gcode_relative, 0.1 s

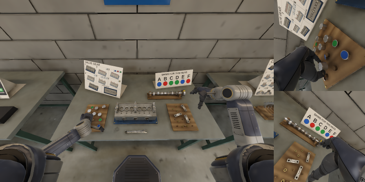R 467 -390 247, 0 0 -100, 100 0 0, 96, tips 15 -12 123, 21 106 124, 4 106 125, -13 107 122, -28 104 102. L 388 378 55, -1 50 -87, -100 -1 0, 13, tips 15 -27 125, 15 -67 125, 7 -44 69, -10 -40 61, -21 -40 55. Base. Head 0 49. Camera 110 0 742, 66 0 -75, 0 -100 0

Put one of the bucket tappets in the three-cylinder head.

T1 G91 G1 X0.1 Y0.3 Z0.1
T2 G91 G1 X3.6 Y-11.2 Z12.4 A0.0 B0.0 C0.0 S0.0
T2 M100 (middle) 0.0 0.0 -1.5
T2 M100 (little) -0.1 -0.6 -1.0
